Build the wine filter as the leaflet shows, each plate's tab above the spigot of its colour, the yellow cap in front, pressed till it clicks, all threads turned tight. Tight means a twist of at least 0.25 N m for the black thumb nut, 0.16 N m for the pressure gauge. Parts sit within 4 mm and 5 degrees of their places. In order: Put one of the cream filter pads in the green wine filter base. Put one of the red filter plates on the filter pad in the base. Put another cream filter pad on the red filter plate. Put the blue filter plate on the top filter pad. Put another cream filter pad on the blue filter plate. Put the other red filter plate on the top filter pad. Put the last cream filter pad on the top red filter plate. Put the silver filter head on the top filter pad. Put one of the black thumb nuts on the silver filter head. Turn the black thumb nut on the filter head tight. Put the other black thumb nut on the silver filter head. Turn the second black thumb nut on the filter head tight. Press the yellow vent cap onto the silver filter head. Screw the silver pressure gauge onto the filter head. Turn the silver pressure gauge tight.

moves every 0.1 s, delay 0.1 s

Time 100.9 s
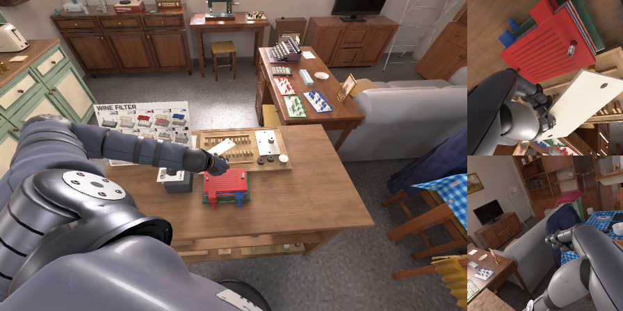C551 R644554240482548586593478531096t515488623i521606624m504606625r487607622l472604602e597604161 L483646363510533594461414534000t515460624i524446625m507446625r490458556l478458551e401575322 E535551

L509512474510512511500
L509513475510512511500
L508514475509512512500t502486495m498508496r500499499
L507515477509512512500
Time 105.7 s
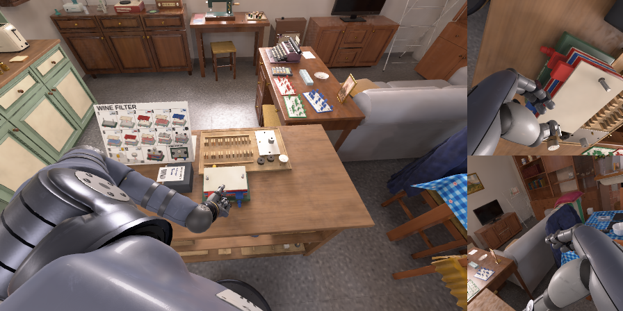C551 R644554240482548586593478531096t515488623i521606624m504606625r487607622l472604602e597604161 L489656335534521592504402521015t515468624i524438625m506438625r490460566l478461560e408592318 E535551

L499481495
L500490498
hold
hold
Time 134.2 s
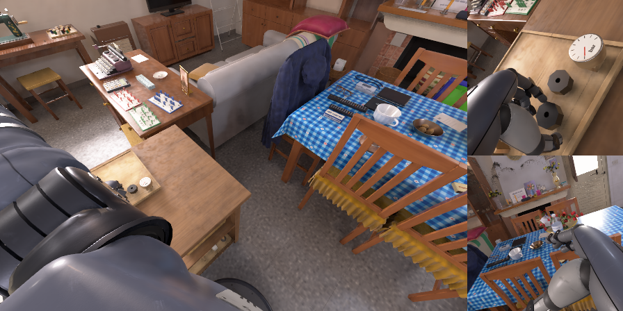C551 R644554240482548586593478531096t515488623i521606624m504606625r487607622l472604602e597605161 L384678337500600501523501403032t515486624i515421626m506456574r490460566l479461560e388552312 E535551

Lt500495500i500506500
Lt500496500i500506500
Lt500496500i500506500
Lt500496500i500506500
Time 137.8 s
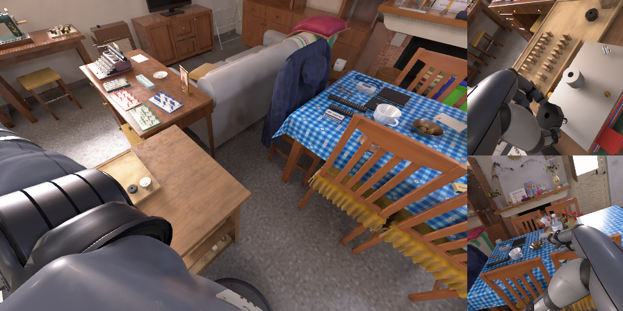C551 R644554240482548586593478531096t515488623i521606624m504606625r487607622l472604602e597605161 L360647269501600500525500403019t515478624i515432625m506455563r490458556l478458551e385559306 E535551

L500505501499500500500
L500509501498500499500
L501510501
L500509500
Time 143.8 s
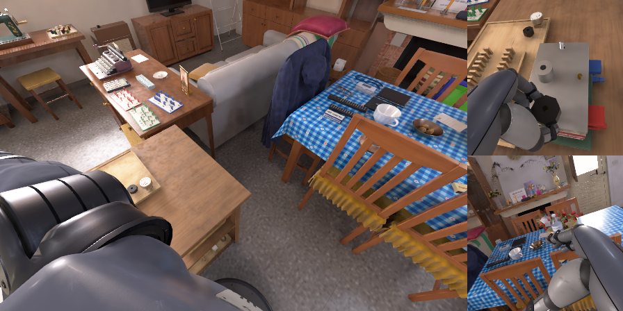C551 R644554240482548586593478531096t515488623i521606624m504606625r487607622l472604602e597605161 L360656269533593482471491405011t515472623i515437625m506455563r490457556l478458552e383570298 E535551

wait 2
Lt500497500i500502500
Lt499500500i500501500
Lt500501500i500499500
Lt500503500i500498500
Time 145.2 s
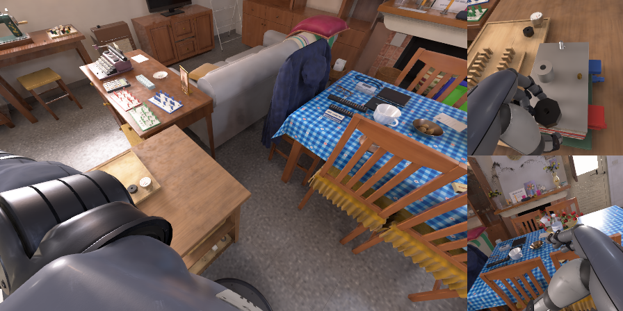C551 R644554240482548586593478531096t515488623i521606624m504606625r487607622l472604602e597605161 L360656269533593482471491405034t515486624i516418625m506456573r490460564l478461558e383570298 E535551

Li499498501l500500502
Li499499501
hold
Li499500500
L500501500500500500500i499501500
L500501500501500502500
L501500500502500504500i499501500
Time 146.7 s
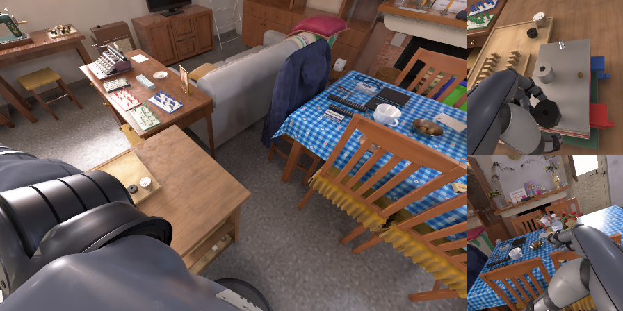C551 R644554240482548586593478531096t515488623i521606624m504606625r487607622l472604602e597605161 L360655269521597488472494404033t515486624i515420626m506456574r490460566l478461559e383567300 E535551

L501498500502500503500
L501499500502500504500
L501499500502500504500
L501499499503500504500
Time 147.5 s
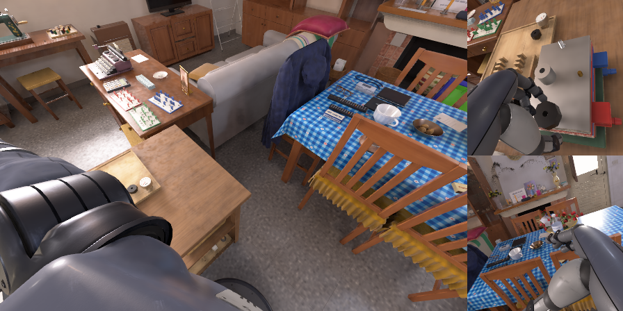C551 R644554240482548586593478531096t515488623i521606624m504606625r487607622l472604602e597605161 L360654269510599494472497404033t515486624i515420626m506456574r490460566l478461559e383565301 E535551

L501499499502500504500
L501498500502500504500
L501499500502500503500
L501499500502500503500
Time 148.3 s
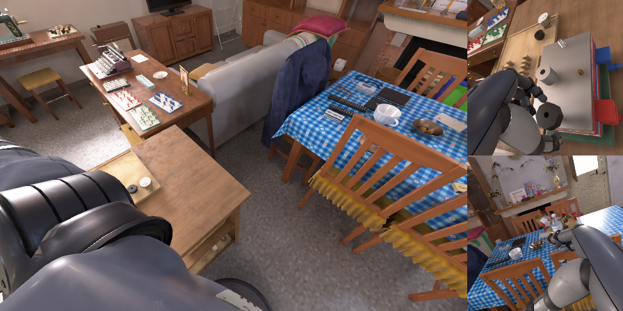C551 R644554240482548586593478531096t515488623i521606624m504606625r487607622l472604602e597605161 L360653269500600500471500404033t515486624i515420626m506456574r490460566l478461559e383564302 E535551

hold
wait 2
Lt500496501i500505500
hold
Lt500495501i500506500
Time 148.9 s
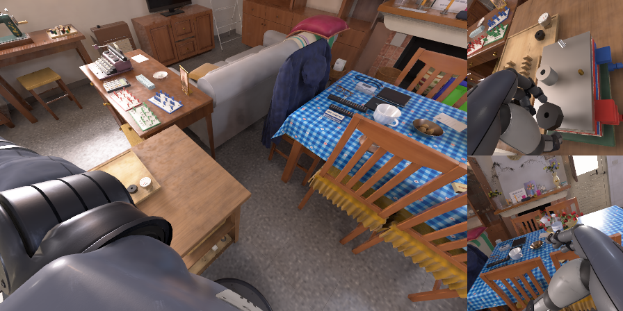C551 R644554240482548586593478531096t515488623i521606624m504606625r487607622l472604602e597605161 L360653269500600500471500404028t515483625i515424626m506456574r490460566l478461559e383564302 E535551

Lt500495500i500506500
Lt500495500i500506500
Lt500495500i500506500
Lt500495500i500501500
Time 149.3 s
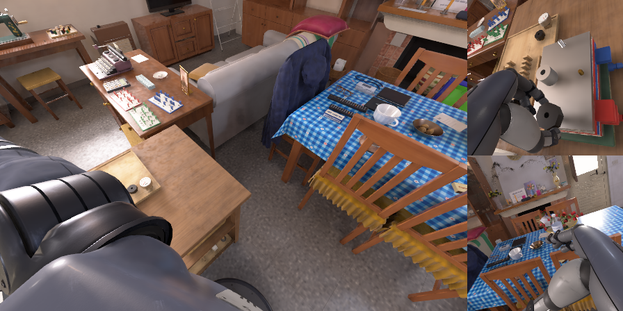C551 R644554240482548586593478531096t515488623i521606624m504606625r487607622l472604602e597605161 L360653269500600500471500404021t515478625i515429626m507456574r490460566l478461559e383564302 E535551

Lt500496499i500506499
Lt501490497i502512497m500500498r500500498l501500498
Lt501484496i502519495m500500497r500500497
Lt502483496i503519495m500500497l501499497
Lt501483496i502519495m500500497r500500497
Lt501482496m500500497r500500497l501500498
Lm500500497l500500498
Lm500500497r500500497l500500498
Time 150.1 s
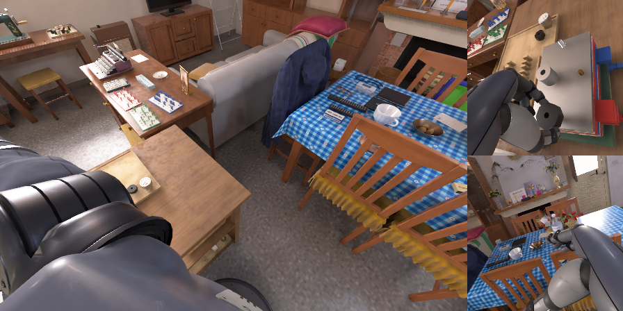C551 R644554240482548586593478531096t515488623i521606624m504606625r487607622l472604602e597605161 L360653269500600500471500404019t515477624i515431625m507456569r490460561l479460556e383564302 E535551

L500500499
L500501499500502500500m500500497r500499497l500499498
L500502500500506500500
L500502500500511500500m500500497l500499498
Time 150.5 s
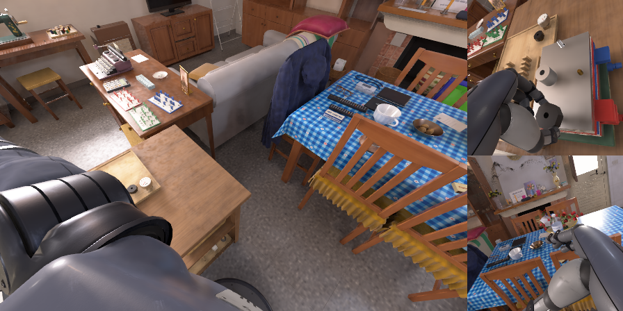C551 R644554240482548586593478531096t515488623i521606624m504606625r487607622l472604602e597605161 L360653269500600500467500406018t515477624i514431625m507456565r491459558l479459553e383564302 E535551

L500502499500516500500m500499498r499499499l500499498
L500502499500518500500
L500502499500519500500
L500502500500519500500t501483496r500499499
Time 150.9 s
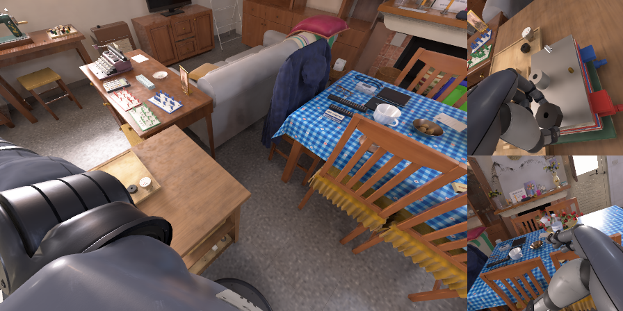C551 R644554240482548586593478531096t515488623i521606624m504606625r487607622l472604602e597605161 L360653269500600500445500416019t515477624i514430625m507455563r490458557l478458551e383564301 E535551

L500502500500519500500
L500502499500515500500
L500502499500510500500
L500502500499505499500
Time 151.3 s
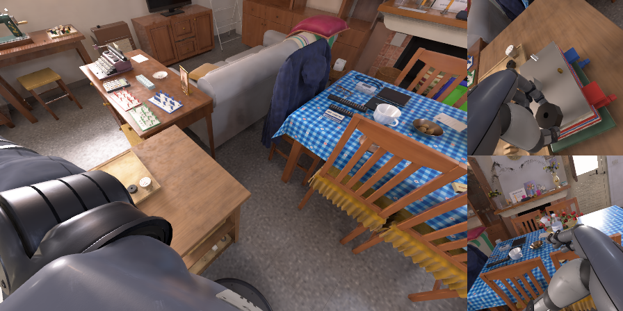C551 R644554240482548586593478531096t515488623i521606624m504606625r487607622l472604602e596605161 L360653269499600500429500430019t515477624i514430625m507455563r490458556l478458551e383564302 E535551

hold
L500502499500501500500
hold
hold
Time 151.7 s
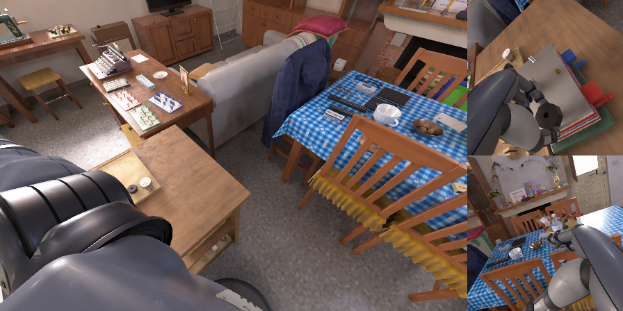C551 R644554240482548586593478531096t515488623i521606624m504606625r487607622l472604602e596605161 L360653269500600500427500432019t515477624i514430625m507455563r490458556l478458551e383564302 E535551

L499502499t501487497i503514497r500499500
L497502497t500496499i501505499
L496502496t500501500i500499500r500501500
L495501493500499500500t500503500i500499500r500501500
L494499485500493500500t500505501i500499500
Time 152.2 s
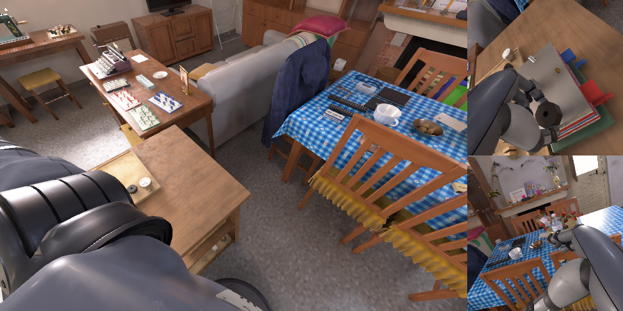C551 R644554240482548586593478531096t515488623i521606624m504606625r487607622l472604602e596605161 L359653268500600500427500432020t515476624i514426626m507455563r490458556l478458551e383565301 E535551

L495498478500486500500t500506500i500500499
L500499476499483501500t500511500i501498499m500501505r500500503l500502504
L504499478499483501500t500509500i502504500m500501506r500501504l500501503
L502499482500482501500i502509500m500500506r500501507l501502506
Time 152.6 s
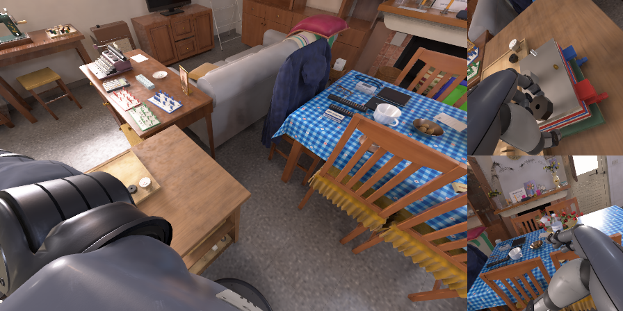C551 R644554240482548586593478531096t515488623i521606624m504606625r487607622l472604602e597605161 L360653261500600500441500419038t515485624i514409625m507456565r490458558l478459553e382568296 E535551

L498500487500482500500i501511500m500500506l500500503
L493500493500482500500i500511500m500501505r500501504l500500503e499508493
L488500498500482500500i499509500r500500502l500500502
L486501503500482501500i498505500r500500502
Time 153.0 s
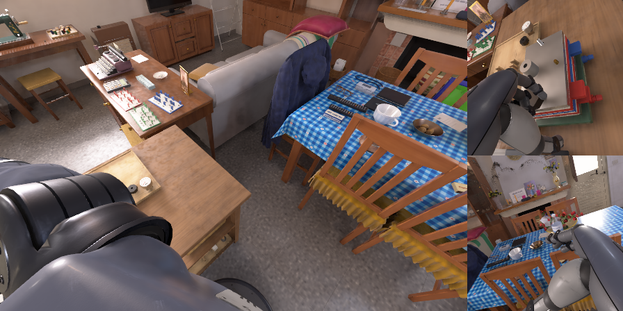C551 R644554240482548586593478531096t515488623i521606624m504606625r487607622l472604602e596605161 L359652256501600500464500407035t515489625i518421625m507457573r490460564l478460557e381571294 E535551

L486501507500482501500m499500501
L490501510501482501500i498495500l500500501
L494501512501483500500i498492500r500500501
L500501512500489500500i498490500
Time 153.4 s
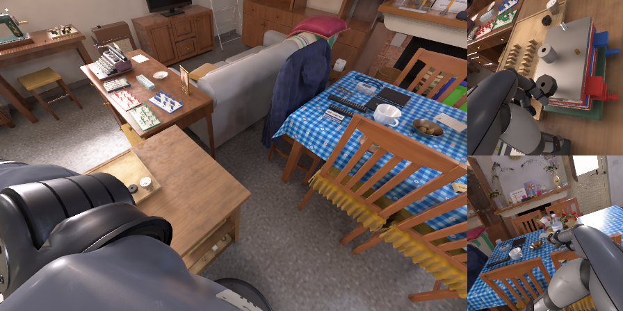C551 R644554240482548586593478531096t515488623i521606624m504606625r487607622l472604602e597605161 L355652258500600500488500401032t515489625i516427625m506457574r490460565l478460559e381570294 E535551

L504501513i498489500l501501501
L510502512i499488500
L516501509i500488500
L522501505i501492500
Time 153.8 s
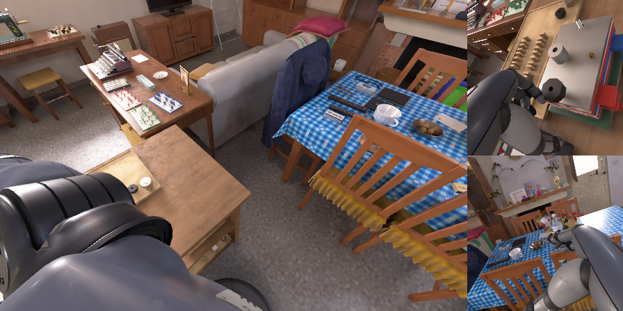C551 R644554240483548586592478531096t515488623i521606624m504606625r487607622l472604602e598605161 L356653262499600500495500400037t515489625i513417625m506457574r490460566l479461560e383567298 E535551

L525500500i503500500
L521499494i504507501
L515499490i504511502
L508501488i502513501
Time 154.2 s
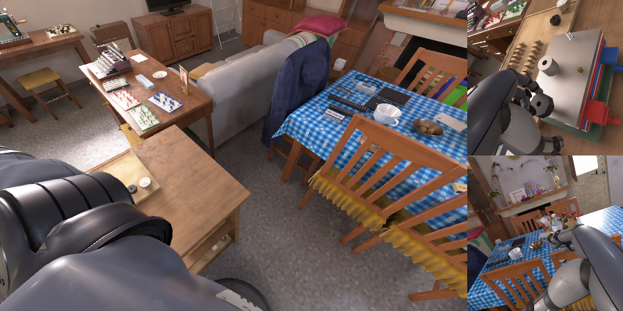C551 R644554240482548586593478531096t515488623i521606624m504606625r487607622l472604602e596605161 L363653261500600500495500400042t515489625i515406624m506457574r490460566l479461560e382566298 E535551

R498499500 L502501488i501514501
L496501489i500513500
R500500500 L491501491i499511500
L485500494i499508500
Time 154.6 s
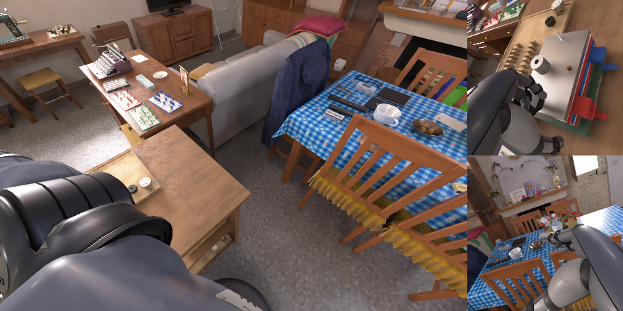C551 R644554240482548586593478531096t515488623i521606624m504606625r487607622l472604602e597605161 L364653257500600500494500400036t515489625i518419625m506457574r490460566l479461560e381569296 E535551

L481500497i498503500
L480501502i498499500
L481502507i497495500
L486501510i497492500
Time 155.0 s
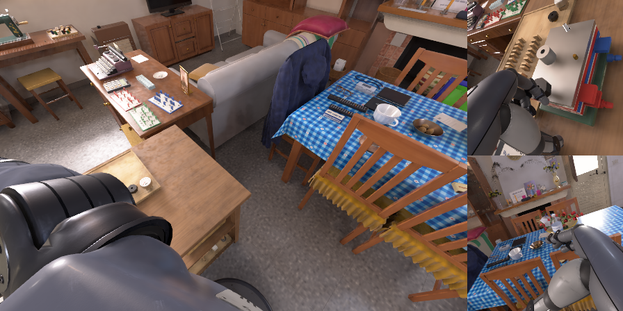C551 R644554240482548586593478531096t515488623i521606624m504606625r487607622l472604602e597605162 L358653256500600500494500400031t515489625i517428625m506457574r490460566l479461560e381570294 E535551

L491501512i497490500
L497501513i498488500
L503501513i499488500
L510501511i500489500
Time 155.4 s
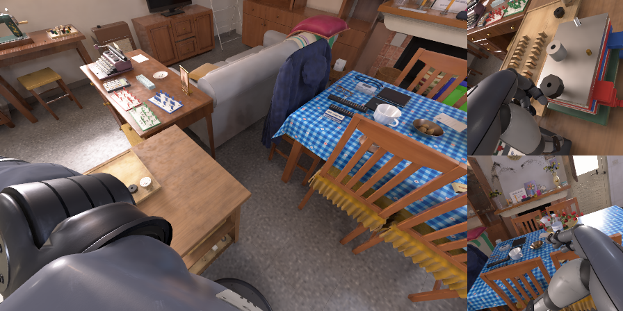C551 R644554240482548586593478531096t515488623i521606624m504606625r487607622l472604602e597605161 L355653260500600500495500400034t515489625i514422625m506457574r490460566l479461560e382568296 E535551

L516501509i501491500
L521500505i502495500
L524500499i503502501
L520499494i504507502
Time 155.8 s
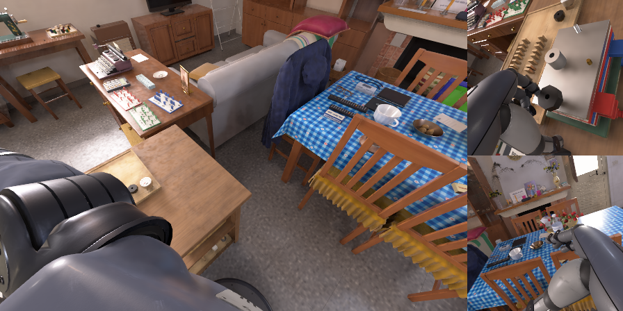C551 R644554240483548586593478531096t515488623i521606624m504606625r487607622l472604602e597605161 L360653262500600500495500400043t515489625i512405624m506457574r490460566l479461560e383566298 E535551

L515499491i504512502
L508500489i503514501
L502501488i501514500
L496501489i500513500
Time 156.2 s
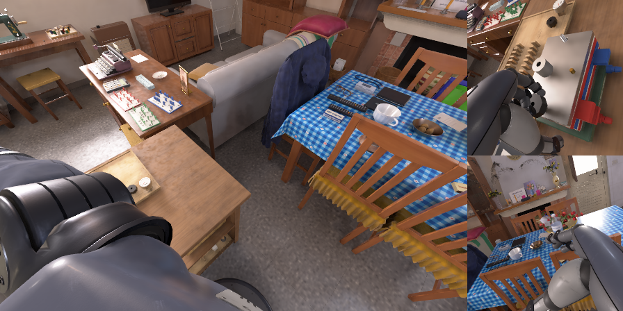C551 R644554240482548586593478531096t515488623i521606624m504606625r487607622l472604602e597605161 L365653260500600500495500400040t515489625i517412626m506457574r490460566l479461560e382567297 E535551

L491500490i499511500
L486500493
L481500497e500506496
L480501502i498499500
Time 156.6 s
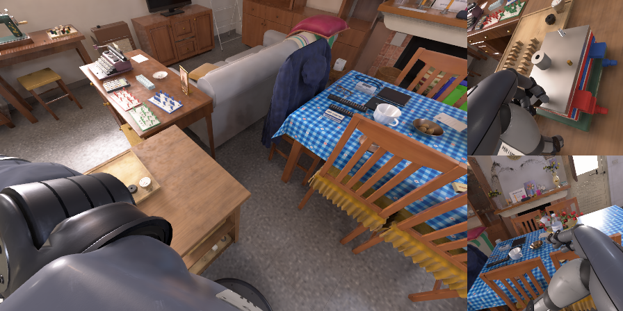C551 R644554240482548586593478531096t515488623i521606624m504606625r487607622l472604602e596605161 L361653256500600500494500400033t515489625i518426626m506457574r490460566l479461560e381570295 E535551

L482502507i497495500
L486501510i497492500
L491501512i497490500
L497501513i498489500
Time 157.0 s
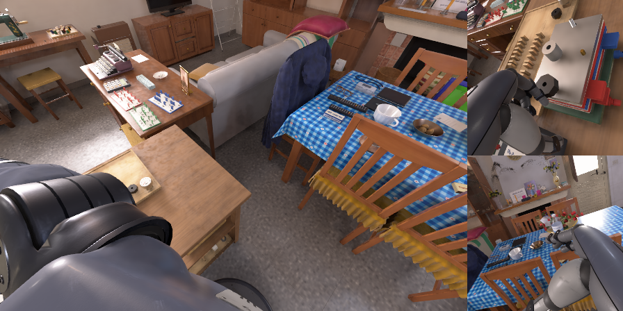C551 R644554240482548586593478531096t515488623i521606624m504606625r487607622l472604602e597605161 L355653258500600500494500400032t515489625i515427625m506457574r490460566l479461560e381570295 E535551

L503501513i498488500
L510501512i499488500
L515501509i500489500
L521501505i501493499
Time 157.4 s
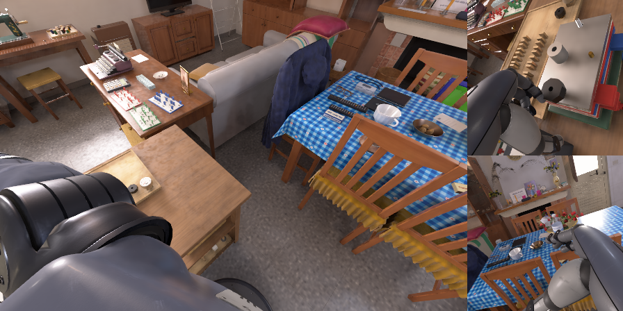C551 R644554240483548586592478531096t515488623i521606624m504606625r487607622l472604602e598605161 L356653262499600500495500400038t515489625i512414625m506457574r490460566l479461560e383567298 E535551

L524500500i503501500
L521499494i504507501
L515499491i504511501
L508500489i503513501
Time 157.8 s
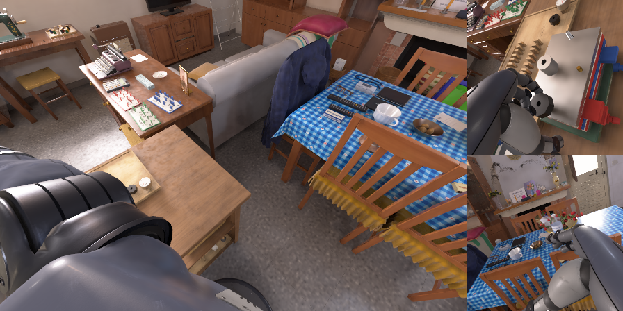C551 R644554240482548586593478531096t515488623i521606624m504606625r487607622l472604602e596605161 L363653261500600500495500400043t515489625i514406624m506457574r490460566l479461560e382567298 E535551

L502501488i501514501
L496501489i500513500
L491500490i499512500
L485500493
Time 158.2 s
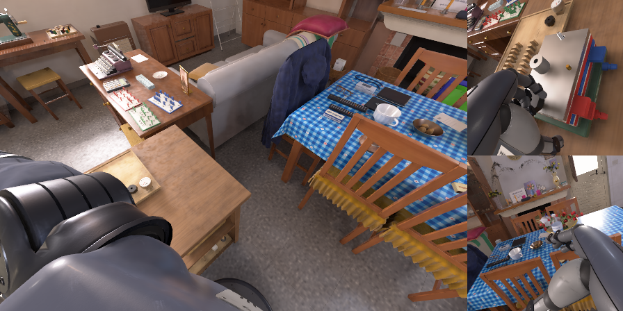C551 R644554240482548586593478531096t515488623i521606624m504606625r487607622l472604602e597605161 L364653257500600500494500400036t515489625i518418625m506457574r490460566l479461560e381569296 E535551

L481500497
L480501502i498499500
R498499501 L481501507i497495501
L486501510i497493501
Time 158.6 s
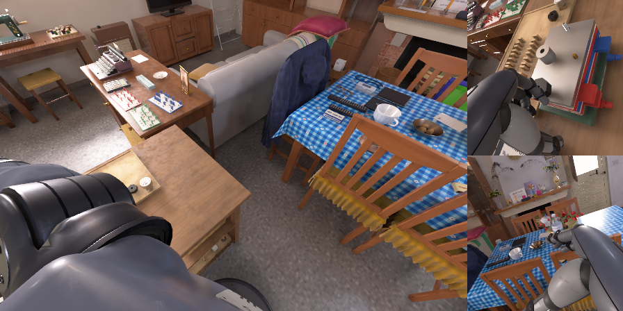C551 R644554240482548586593478531096t515488623i521606624m504606625r487607622l472604602e597605161 L358653256500600500494500400032t515489625i517428625m506457574r490460566l479461560e381570294 E535551

L491501512i497491501
L497501512i498490500
L503501513i499489500
L510501512i500489500
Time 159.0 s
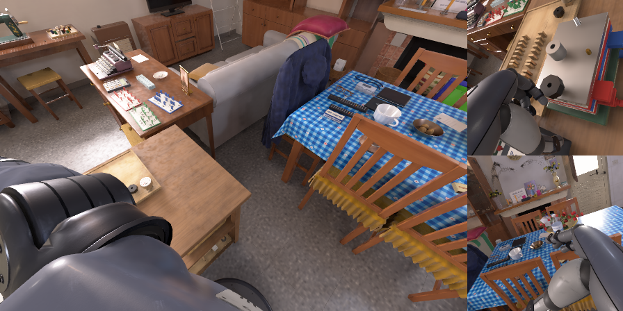C551 R644554240482548586593478531096t515488623i521606624m504606625r487607622l472604602e597605161 L355653260500600499495499400034t515489625i514423625m506457574r490460566l479461560e382569296 E535551

L516501510i500490500
L521501505i502493499
L522500502i503501500
L512500510i504507501
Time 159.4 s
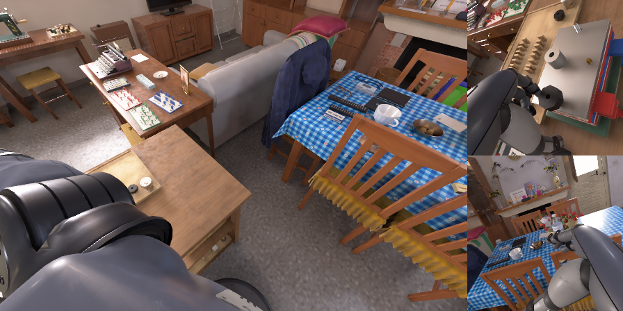C551 R644554240483548586593478531096t515488623i521606624m504606625r487607622l472604602e597605160 L360654262500600500496500400043t515489625i512406624m506457574r490460566l479461560e383566298 E535551

L500501519i503510501
L496501517i502509500
Li500504500
hold
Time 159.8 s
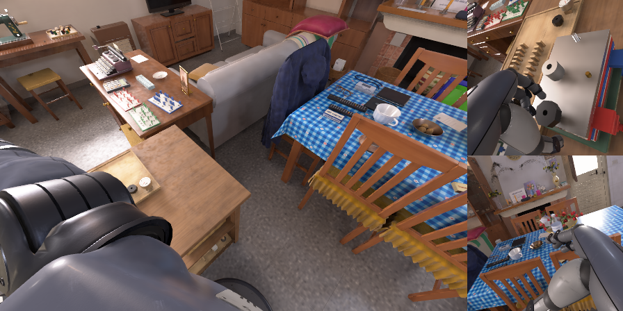C551 R644554240482548586593478531096t515488623i521606624m504606625r487607622l472604602e597605161 L360654269500600500495500400037t515489625i516417625m506457574r490460566l479461560e383563302 E535551

L500500500
Lt500498500i499505500
Lt500497500
Lt500497500i500505500
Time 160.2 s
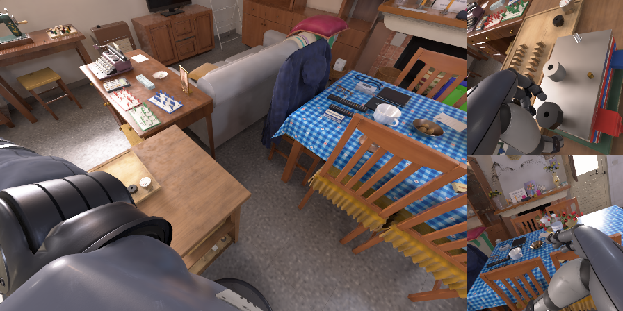C551 R644554240482548586593478531096t515488623i521606624m504606625r487607622l472604602e597605161 L360654269500600500495500400035t515488625i515420625m506457574r490460566l479461560e383563302 E535551

Lt500497500i500505500
Lt500496500i500505500
Li500505500
Lt500496500i500505500
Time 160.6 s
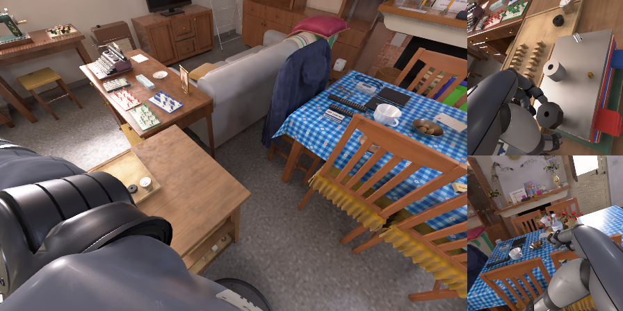C551 R644554240482548586593478531096t515488623i521606624m504606625r487607622l472604602e597605161 L360654269500600500495500400028t515484625i515425625m506457574r490460566l479461560e383563302 E535551

Lt500495500i500505500
Lt500495500i500499500
Lt500495500i500499500
Lt500495500
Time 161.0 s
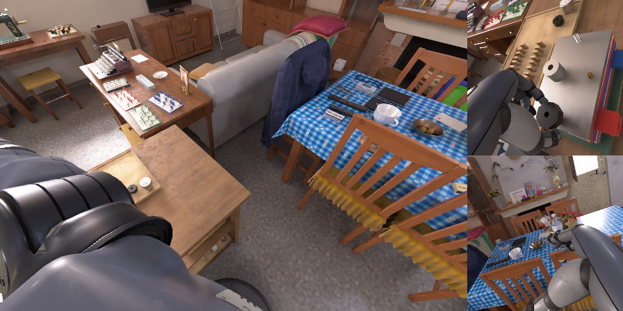C551 R644554240482548586593478531096t515488623i521606624m504606625r487607622l472604602e597605161 L360654269500600500495500400022t515478625i515426625m506457574r490460566l479461560e383563302 E535551

Lt500495500
Lt501494499i501506499
Lt502480494i503521495m500500498r500500497l500500498
Lt503468488i504533489m501500497
Lt504464485i505536486m501500497l501500497
Lt504463484i506536485m500500497r500500497l501499497
L500500501500503500500m500500497
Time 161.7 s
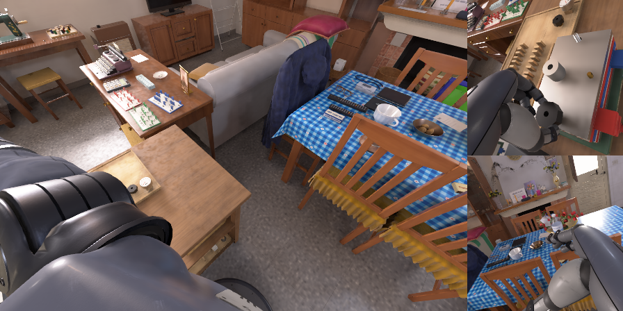C551 R644554240482548586593478531096t515488623i521606624m504606625r487607622l472604602e597605161 L360654269500600500495500400016t515474624i514429625m507457571r490460563l479461557e383563302 E535551

L499500501500508500500m500500497r500500497l500500498
L499500501500521500500m500500497r500500497l500500498
L500500501500534500500
L500500501500541500500t502464485m500500497r500500497l500499498
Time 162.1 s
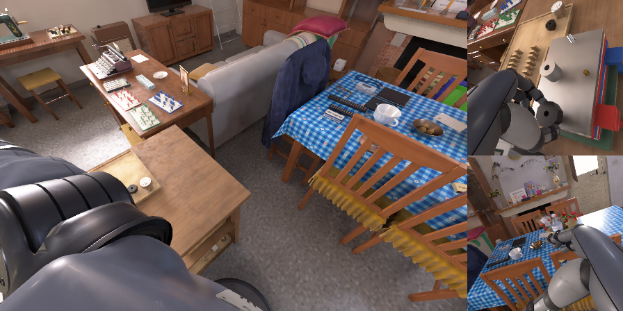C551 R644554240482548586593478531096t515488623i521606624m504606625r487607622l472604602e597605161 L360654269500600500474500404016t516474624i514429625m507457567r491460560l479461554e383564301 E535551

L500500501500542500500
L501500501500542500500
L501500500500541500500m500499498r499499499l500499498
L501500500500538499500
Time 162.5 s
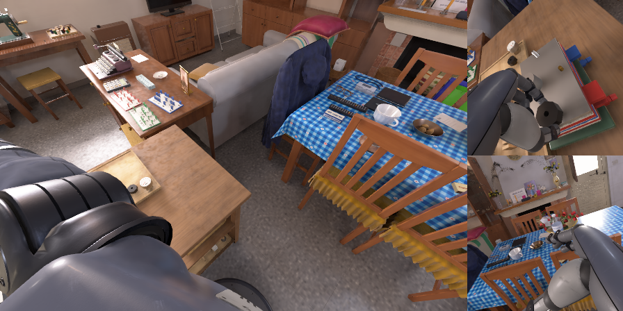C551 R644554240482548586593478531096t515488623i521606624m504606625r487607622l472604602e597605161 L360654269499600500423500436016t516474624i514429625m507457565r491460558l479460553e383563302 E535551

L501500500500535499500
L501500500500534500500t501464485m500499499r500499499l500499499
L501499499499533500500
L501499499499533500500
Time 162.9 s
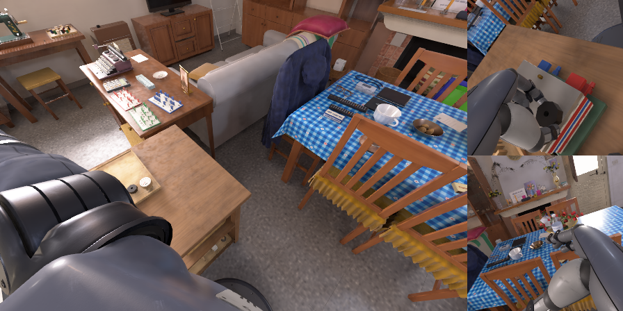C551 R644554240482548586593478531096t515488623i521606624m504606625r487607622l472604602e597605161 L360654269500600501401500483017t516474624i514429625m507455563r490459557l478458551e385559306 E535551

L501500499500534500500i507536486r500498499
L501500499500534500500
L501499499499532500500
L500499499499525500500
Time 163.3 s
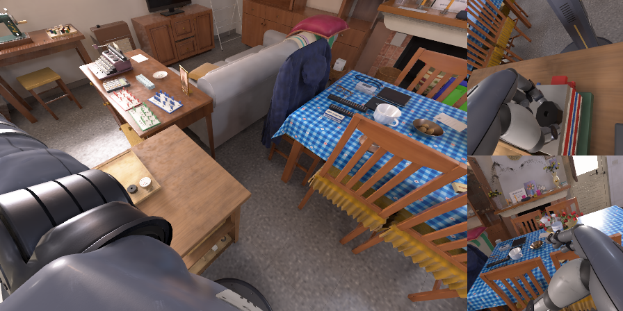C551 R644554240482548586593478531096t515488623i521606624m504606625r487607622l472604602e597605161 L360654269500600501405499531017t518474624i514429625m506455563r490457556l478458550e387553310 E535551

L500500498499517500500
L500500498500512500500t497463484i507537485
L500499498500511500500
L499500497499512500500t496464485
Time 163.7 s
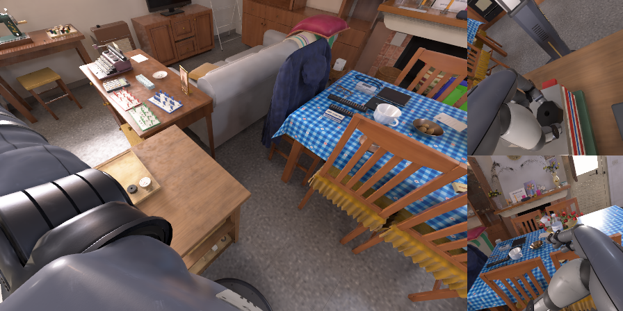C551 R644554240482548586593478531096t515488623i521606624m504606625r487607622l472604602e597605161 L360654269500600501415499553017t519474624i514429625m507455563r490457556l478458550e388549311 E535551

L499500497499514500500
L500499497499521500500e502486501
L499500497500527500500t495463485
L499500498500524500500
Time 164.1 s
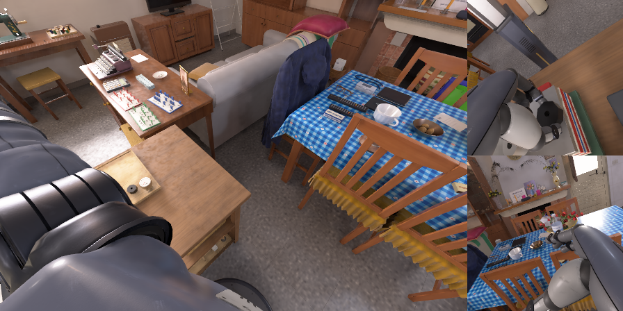C551 R644554240482548586593478531096t515488623i521606624m504606625r487607622l472604602e597605161 L360654269500600500431500572017t519474624i514429625m507455563r490457556l478458550e388544312 E535551

L499499497499517500500
L499499498499513500500t493463484
L498500498499513501500
L498500497500513501500
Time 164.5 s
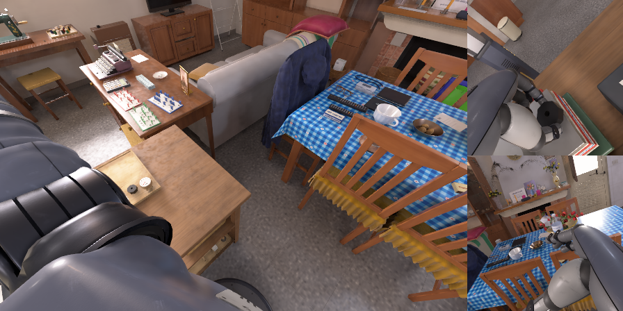C551 R644554240482548586593478531096t515488623i521606624m504606625r487607622l472604602e597605161 L360654269501600500450500586017t519474624i514429625m507455563r490457556l478458550e390541313 E535551

L498499497500512500500
L498499498499512500500
L498500497499512501500t492463484i507538484
L498499497500513501500
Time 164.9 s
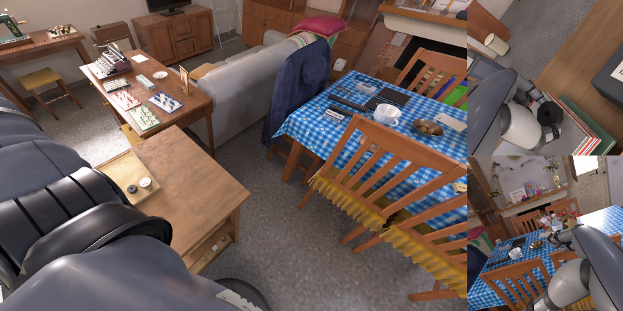C551 R644554240482548586593478531096t515488623i521606624m504606625r487607622l472604602e596605161 L360654269501600500464500593017t519474624i514429625m507455563r490457556l478458550e390539314 E535551

L498499497500513501500
L498499497499513500500t491463484
L498499497499512500500
L498499497499512501500
